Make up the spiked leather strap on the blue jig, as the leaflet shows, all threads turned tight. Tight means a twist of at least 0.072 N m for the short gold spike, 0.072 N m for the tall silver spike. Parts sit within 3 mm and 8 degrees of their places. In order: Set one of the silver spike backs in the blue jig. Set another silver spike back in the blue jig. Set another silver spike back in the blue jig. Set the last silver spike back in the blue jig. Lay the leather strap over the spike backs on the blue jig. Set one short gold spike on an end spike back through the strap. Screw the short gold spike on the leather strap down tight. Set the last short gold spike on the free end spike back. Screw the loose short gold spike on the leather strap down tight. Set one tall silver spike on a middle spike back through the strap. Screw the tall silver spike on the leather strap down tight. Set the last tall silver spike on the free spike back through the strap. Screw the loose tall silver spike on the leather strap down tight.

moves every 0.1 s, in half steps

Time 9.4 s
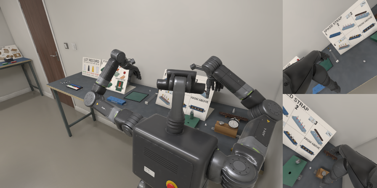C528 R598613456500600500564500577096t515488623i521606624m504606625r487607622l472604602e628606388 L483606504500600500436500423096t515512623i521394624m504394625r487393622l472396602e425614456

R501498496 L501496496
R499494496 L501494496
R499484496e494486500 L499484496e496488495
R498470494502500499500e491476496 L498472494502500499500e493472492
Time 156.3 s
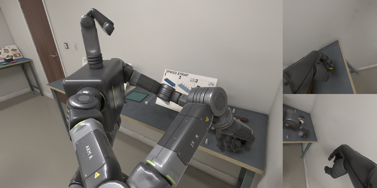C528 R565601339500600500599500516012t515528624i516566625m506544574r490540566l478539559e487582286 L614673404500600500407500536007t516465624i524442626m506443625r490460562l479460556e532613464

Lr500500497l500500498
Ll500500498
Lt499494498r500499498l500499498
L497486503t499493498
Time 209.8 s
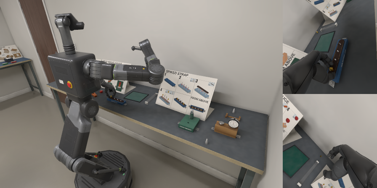C528 R512601559500600501536499593047t515516625i524578625m507578625r490541566l478540559e518582464 L422666568499600499403499475023t515472625i523434625m506435625r490460566l479461559e326619597

L502496500503380497500
L502496500504380499500
L500498498502390500500
L500498498502410502500
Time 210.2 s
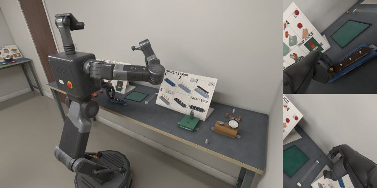C528 R512601559500600501536499593047t515516625i524578625m507578625r490541566l478540559e518582464 L422666568501600499447500415023t515472625i523434625m506435625r490460566l479461559e338638581

L498498498502440502500
L498496498502470502500
hold
hold
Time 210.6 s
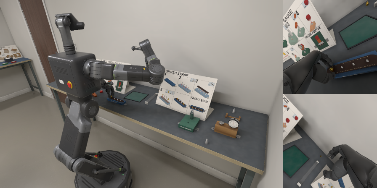C528 R512601559500600501536499593047t515516625i524578625m507578625r490541566l478540559e518582464 L422666568500600500465500406023t515472625i523434625m506435625r490460566l479461559e344642574

hold
Lt500496500i500503500m500502500
Lt500494500i500505500m500504500
Lt500494500m500504500
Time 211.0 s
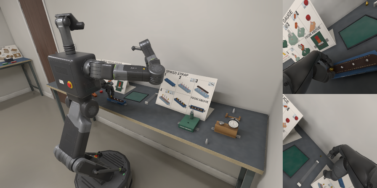C528 R512601559500600501536499593047t515516625i524578625m507578625r490541566l478540559e518582464 L422666568500600500465500406015t515468625i523438625m506437625r490460566l479461559e344643574

Lt500494500i500505500m500504500
Lt500494500i500505500m500504500
Lt500494499i500505500m500504500
Lt500500499i500500499m500502500
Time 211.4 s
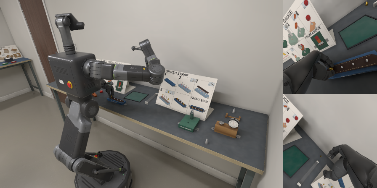C528 R512601559500600501536499593047t515516625i524578625m507578625r490541566l478540559e518582464 L422666568500600500465500406009t515465625i524442626m506441626r490460566l479461559e344643574

Lt500494498i500503499m500501499
Lt500489496i499504498m500503498r500499498l501499498
Lr500500497
L498500500500502500500t501492498i499504499r500500497l501500497
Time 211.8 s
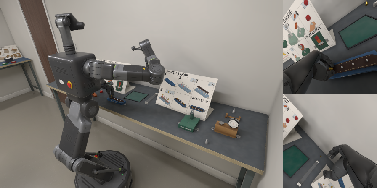C528 R512601559500600501536499593047t515516625i524578625m507578625r490541566l478540559e518582464 L422666568500600500465500406007t515463624i524442625m506440625r490460564l479460558e344643574

L498500500500514500500r500500497l500500498
L498500500500528500500r500500497l500500498e476482528
L496500501500550500500r500500497l500500498
L498502502500572500500t500492498r500500497l500499498
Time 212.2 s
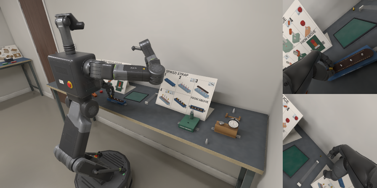C528 R512601559500600501536499593047t515516625i524578625m507578625r490541566l478540559e518582464 L422666568500600501444500417007t516464625i524442626m506441625r490460560l479461555e340639579

L498502500498594500500t500491497i499505498l500499498
L496502501498608500500t500490497m500504499r500499498l500499498e428414582
L496500501498616500500t500489496r500499498l500499498
L496500501498618498500l500499498
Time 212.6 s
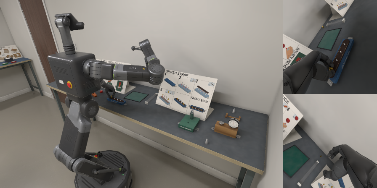C528 R512601559500600501536499593047t515516625i524578625m507578625r490541566l478540559e518582464 L422666568499600501403499475007t516464624i524442625m506441625r490459558l478459552e328625593

L498500500498612498500r499499499
L498500500498608498500r499499499
L498500500498604498500e529416555
L500500500498602498500e554406557
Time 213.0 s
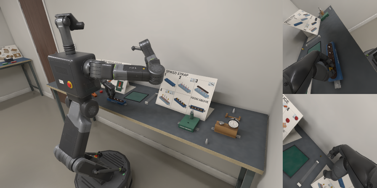C528 R512601559500600501536499593047t515516625i524578625m507578625r490541566l478540559e518582464 L422666568499600501411499545007t516463624i524442625m506441625r490458557l478459551e328608604

L498500502498598500500r500499499e571412550
L498500502500598500500
L498500500500598500500
L500500498498606500500
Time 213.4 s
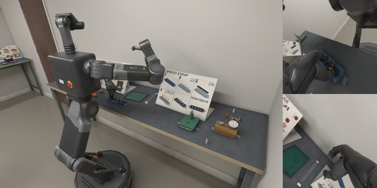C528 R512601559500600501536499593047t515516625i524578625m507578625r490541566l478540559e518582464 L422666568500600501456499590006t516463624i524442625m506441625r490457556l478459551e341597611

L498500498498614500500e600502498
L498500498500620500500
L498500498500620502500
L498500498500618502500
